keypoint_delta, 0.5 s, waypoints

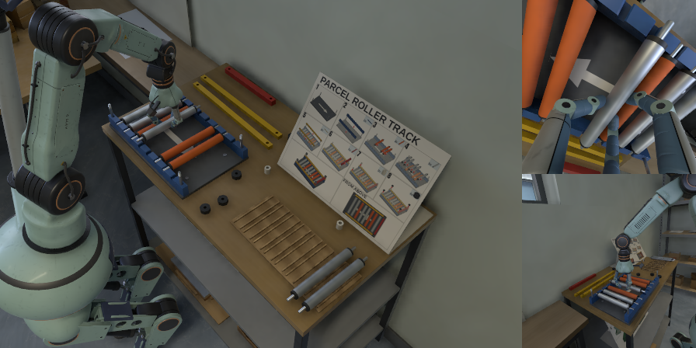R -273 1041 1135, 1 100 -1, -66 1 75, 34, tips 0 -13 144, 22 21 148, -22 21 147. Base. Camera 1108, 0 75 66, 100 0 0

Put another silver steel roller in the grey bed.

R505515497487500512507499490t500521487i492481494m509480494 B500500500
